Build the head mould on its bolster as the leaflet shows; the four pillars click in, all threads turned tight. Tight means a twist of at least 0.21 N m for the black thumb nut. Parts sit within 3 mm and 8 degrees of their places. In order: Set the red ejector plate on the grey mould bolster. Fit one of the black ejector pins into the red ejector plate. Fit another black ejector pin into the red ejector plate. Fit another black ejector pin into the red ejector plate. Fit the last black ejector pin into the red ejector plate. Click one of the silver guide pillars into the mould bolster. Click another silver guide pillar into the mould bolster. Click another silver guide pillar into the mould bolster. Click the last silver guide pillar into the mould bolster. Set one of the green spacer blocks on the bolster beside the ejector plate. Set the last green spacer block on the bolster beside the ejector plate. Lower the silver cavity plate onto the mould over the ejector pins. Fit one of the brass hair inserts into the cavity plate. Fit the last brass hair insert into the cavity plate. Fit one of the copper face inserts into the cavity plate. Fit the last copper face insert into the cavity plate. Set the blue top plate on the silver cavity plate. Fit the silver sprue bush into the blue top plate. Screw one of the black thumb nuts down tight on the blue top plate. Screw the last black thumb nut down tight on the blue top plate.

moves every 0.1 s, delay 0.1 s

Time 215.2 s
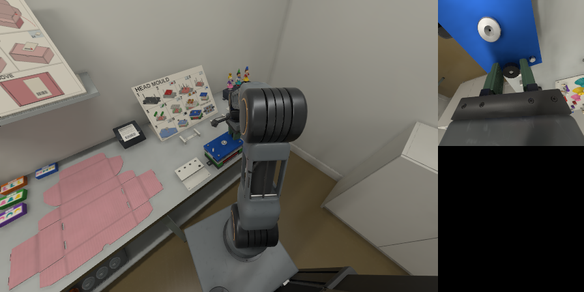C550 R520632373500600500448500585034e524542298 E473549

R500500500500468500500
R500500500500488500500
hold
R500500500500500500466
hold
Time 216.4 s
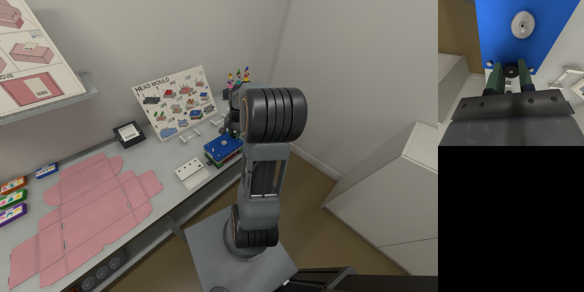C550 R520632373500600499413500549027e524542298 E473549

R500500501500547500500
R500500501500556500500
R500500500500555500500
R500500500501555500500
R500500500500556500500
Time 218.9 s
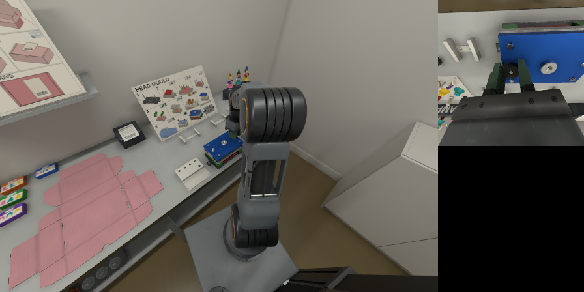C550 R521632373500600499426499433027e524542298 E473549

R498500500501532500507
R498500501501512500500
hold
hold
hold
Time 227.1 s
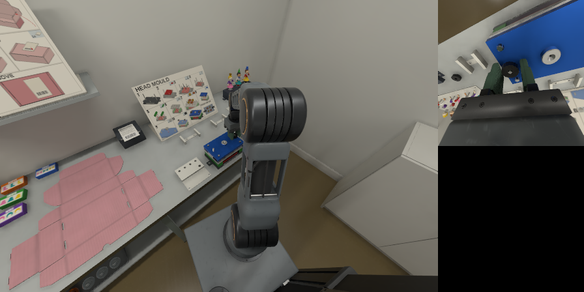C550 R520632373500600500416500446034e524542298 E473549

R500500500500445500500
R500500500500445500500
R500500500500444500500
R500500500500444500500
R500500500500445500500
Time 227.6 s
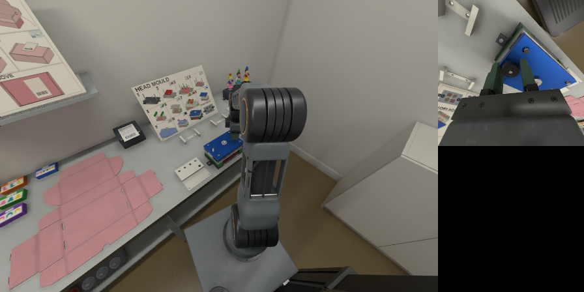C550 R520632373499600500505500400034e524542298 E473549

R500500500500444500500
R500500500500444499500
R500500500500445499500
R500499500500445500500
R500499500500444500500
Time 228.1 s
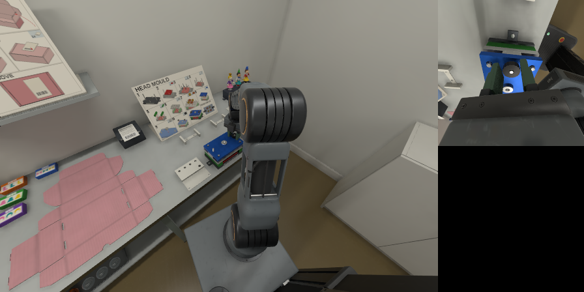C550 R520632373500600500589500454034e524542298 E473549

R500500500500445500500
R500501500500445500500
R500500500500444500500
R500500500500444500500
R500500500500445499500
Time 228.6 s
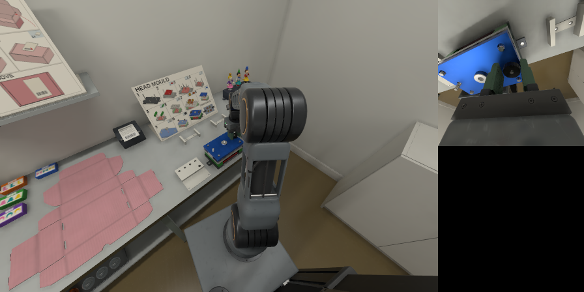C550 R520632373499600500585501553034e524542298 E473549

R500500500500445499500
R500500500500444500500
R500500500500444500500
R500500500500445500500
R500500500500445500500
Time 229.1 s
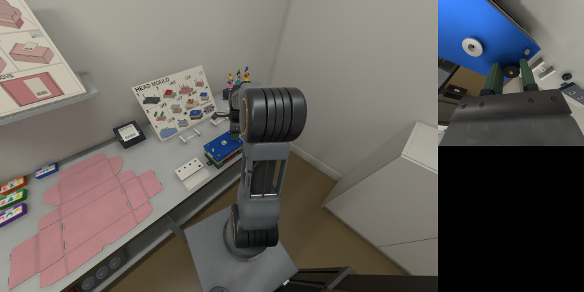C550 R520632373500600500496500600034e524542298 E473549

R500500500500445500500
R500500500500444500500
R500499500500448500500
R500500500500467500500
R500500500
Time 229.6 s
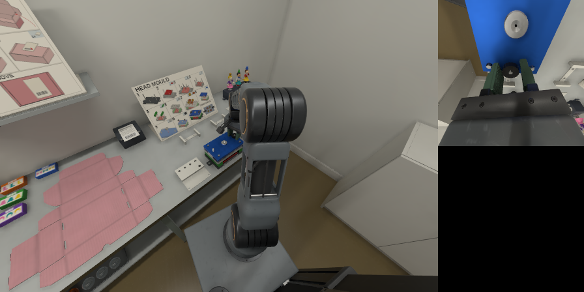C550 R520632373499600499415500553034e524542298 E473549

hold
R500500500500500500466
hold
hold
hold
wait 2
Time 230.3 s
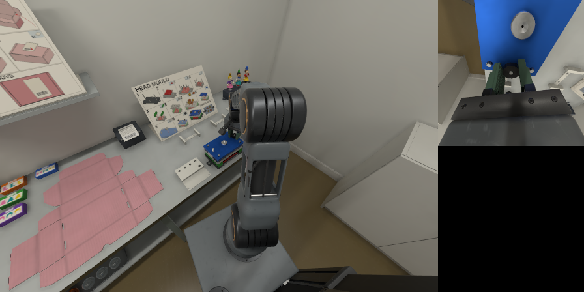C550 R520632373499600499413500549028e524543298 E473549

hold
hold
R500500501501523500500
R500500501501547500500
R500500501500556500500
R500500500500555500500
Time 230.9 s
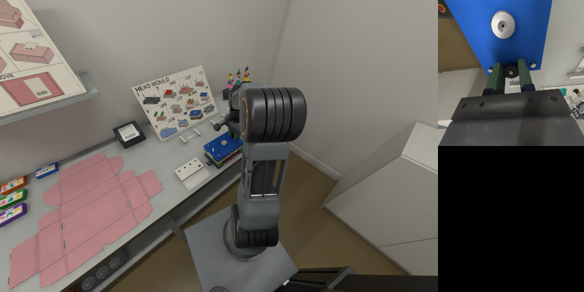C550 R520632373500600499443500582027e524542298 E473549

R500500500500555500500
R500500500500556500500
R500500500500556500500
R500500500501556500500
R500500499501556500500
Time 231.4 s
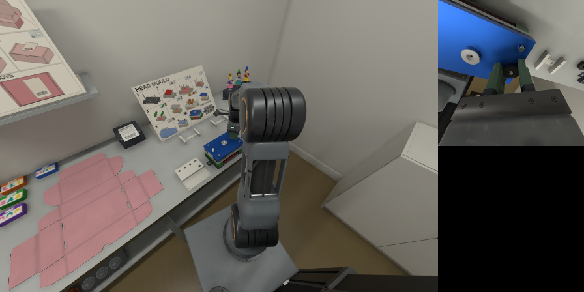C550 R520632373500600499542501591027e524543298 E473549

R500500499500555500500
R500500499500555500500
R500500499500556500500
R499500499500556500500
R499500499499556501500
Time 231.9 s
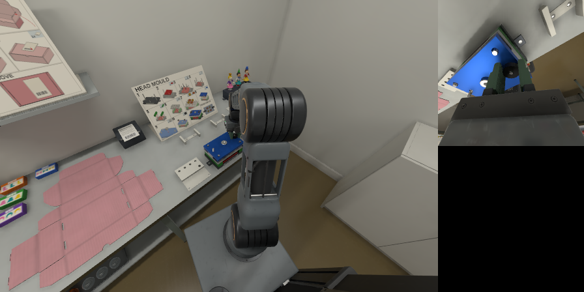C550 R521632373500600500600500509027e524543298 E473549

R499500499500555501500
R499500499500556501500
R499500499500555501500
R499500499500555501500
R498500499500556501500
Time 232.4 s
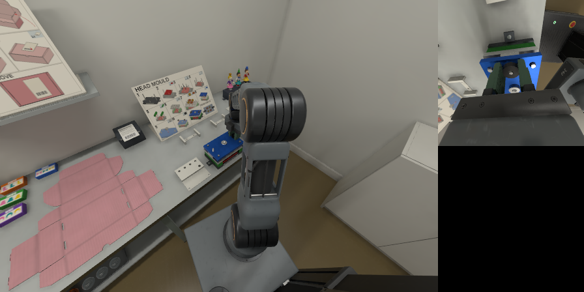C550 R521632373500600500559500419027e524543298 E473549

R498500499500556500500
R498500499500556500500
R498500500501556501500
R498500500501556501500
R498500500500555500500
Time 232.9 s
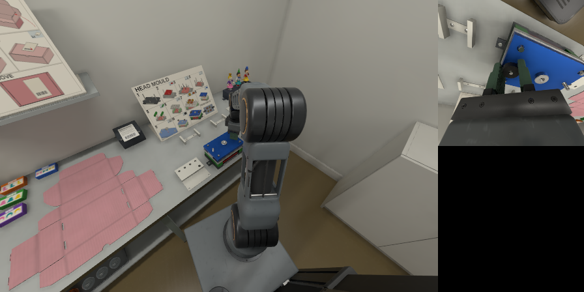C550 R521632373500600499459499409027e524543298 E473549

R498500500500555500500
R498500500500552500510
R498500500501533500507
hold
R499500500500501500500
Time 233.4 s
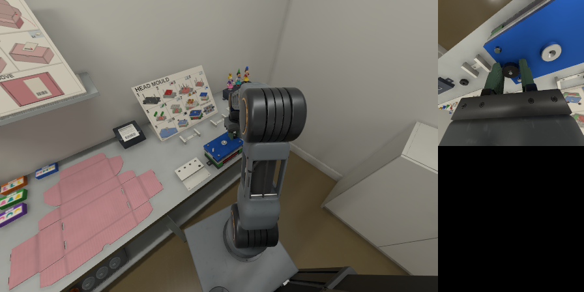C550 R520632373500600500406500466036e524542298 E473549

R501500500500496500500
R501500500500477500500
R500499500500456500500
R500500500500447500500
R500500500500445500500
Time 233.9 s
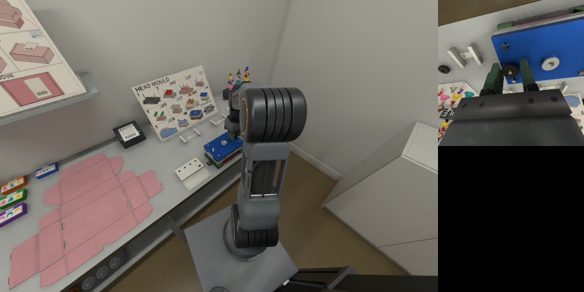C550 R520632373500600500429500430034e524542298 E473549

R500500500500444500500
R500500500500444500500
R500500500500444500500
R500500500500445499500
R500500500500445499500
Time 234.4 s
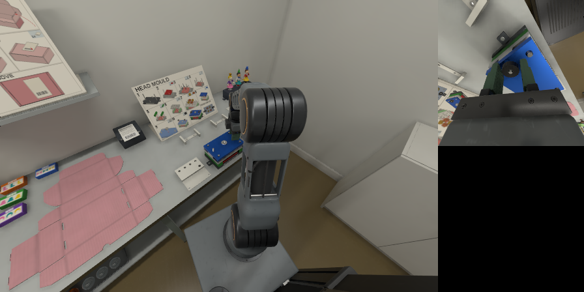C550 R520632373499600500525500403034e524542298 E473549

R500500500500444500500
R500500500500444500500
R500500500500444500500
R500500500500445500500
R500500500500445500500
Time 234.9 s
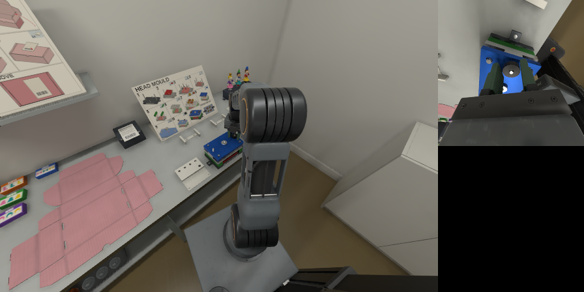C550 R520632373499600500596501473034e524542298 E473549

R500500500500445499500
R500500500500444499500
R500500500500444500500
R500500500500445500500
R500500500500445500500
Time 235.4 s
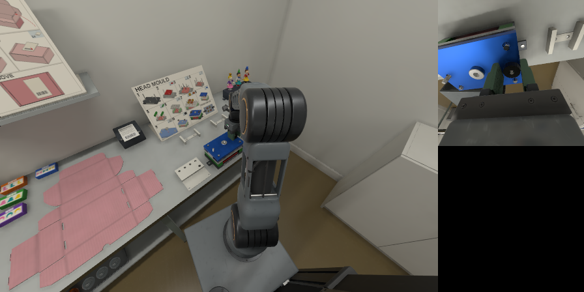C550 R520632373499600500572501570034e524542298 E473549

R500500500500445499500
R500500500500444499500
R500499500500444500500
R500499500500445500500
R500500500500445500500
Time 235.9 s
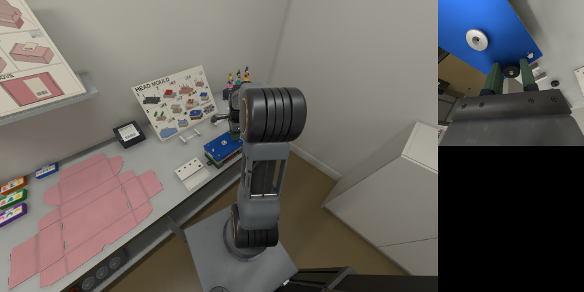C550 R520632373499600500476500597034e524542298 E473549

R500500500500444500500
R500500500500448500500
R500500500500468500500
R500500500500488500500
hold
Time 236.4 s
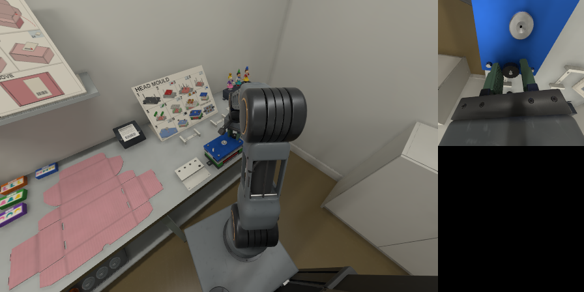C550 R520632373499600500413500550034e524542298 E473549

R500500500500500500466
hold
hold
hold
hold
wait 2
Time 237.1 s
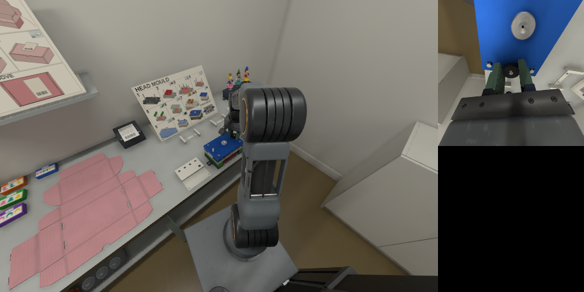C550 R520632373500600499413500549028e524543298 E473549

hold
R500500501500524500500
R500500501500547500500
R500500501500555500500
R500500501500555500500
R500500500500555500500
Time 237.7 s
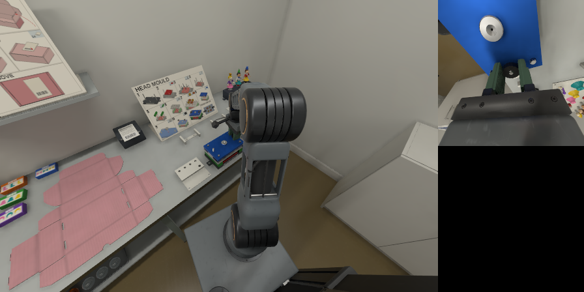C550 R520632373500600499461500592028e524543298 E473549

R500500500500556500500
R500500500500556500500
R500500500500556500500
R500500499500555500500
R500500499500555500500
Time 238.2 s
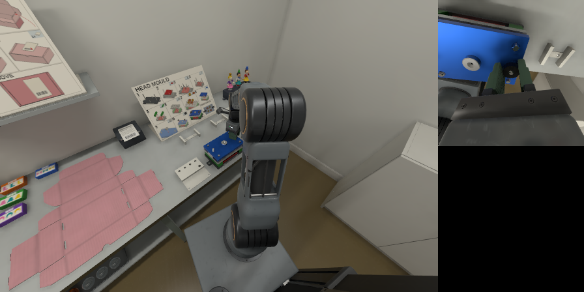C550 R520632373499600499560501580028e524543298 E473549

R500500499500556500500
R500500499500556500500
R500500498500556500500
R499500498500555500500
R499500498500555500500
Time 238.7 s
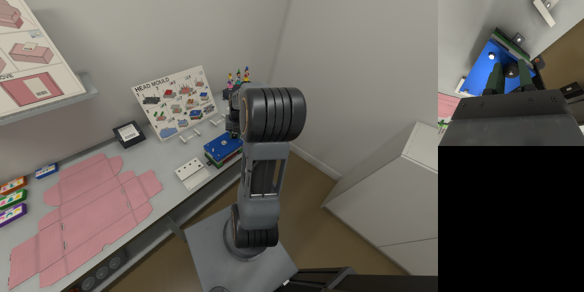C550 R521633373500600500599500489028e524543298 E473549

R499500498500556500500
R499500498500556501500
R498500499500556501500
R498500499500555501500
R498500499500555501500
